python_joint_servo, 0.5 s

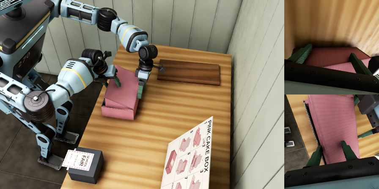R joints 110 17 -86 98 69 -80 -17, 526 18 120, 29 18 -94, 94 13 32, 55. L joints 104 15 -82 49 99 -74 36, 652 81 50, -2 -42 -91, 13 -90 41, 110. Torso joints 407. Base. Camera 955 -788 1118, -21 61 -77, 95 32 -1
right.servo_j([1.924, 0.289, -1.506, 1.709, 1.203, -1.390, -0.297])
right.gripper.move(0.055)
left.servo_j([1.810, 0.265, -1.424, 0.852, 1.736, -1.287, 0.631])
left.gripper.move(0.110)
torso.move(0.407)
base.move(0.000, 0.000, 0.000)

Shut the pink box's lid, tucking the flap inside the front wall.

right.servo_j([1.890, 0.278, -1.502, 1.659, 1.307, -1.413, -0.335])
right.gripper.move(0.078)
left.servo_j([1.810, 0.261, -1.423, 0.842, 1.739, -1.291, 0.624])
